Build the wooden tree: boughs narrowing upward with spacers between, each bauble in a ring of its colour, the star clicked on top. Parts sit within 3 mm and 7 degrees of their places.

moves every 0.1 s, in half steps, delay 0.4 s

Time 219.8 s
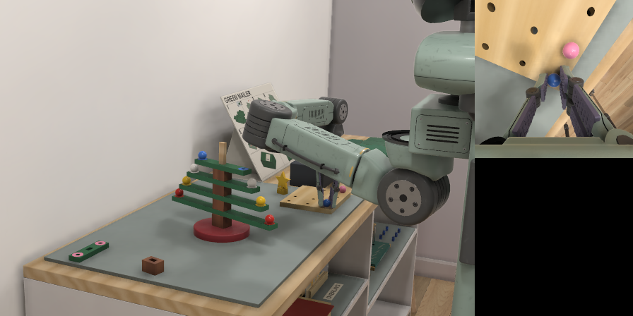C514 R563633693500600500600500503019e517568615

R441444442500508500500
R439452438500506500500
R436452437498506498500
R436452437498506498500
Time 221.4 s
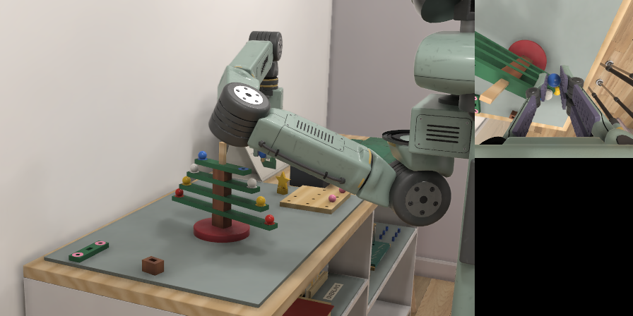C514 R513588644500600501598500482019e501554558

R495502497
hold
hold
hold
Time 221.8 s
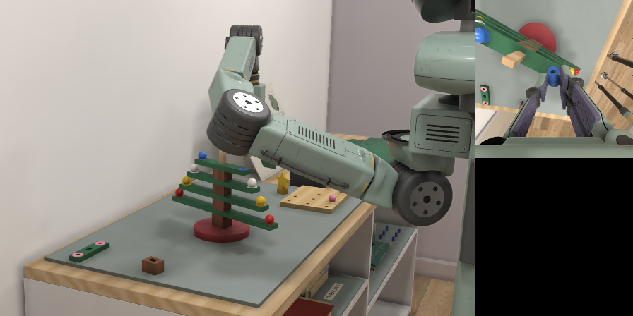C514 R504586636500600500597500477019e501556551

R500506500500502500500
R502510500
R500512500
R500512500
R500512500
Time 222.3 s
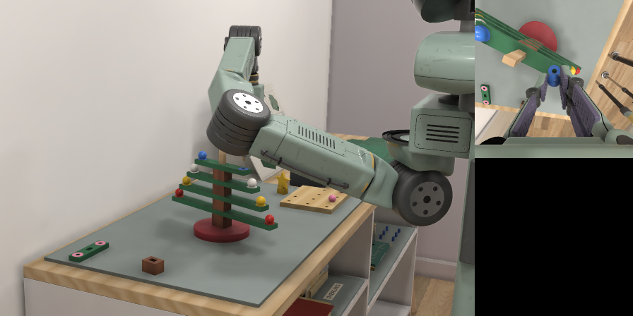C514 R504586636500600500597500477019e501556551

R500510500
R500510500
R500512500
R500512500
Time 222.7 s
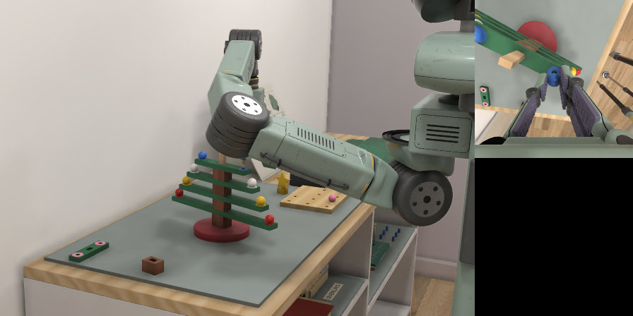C514 R505589636500600500597500477019e501557551

R500512500
R500510500
R500510500
hold
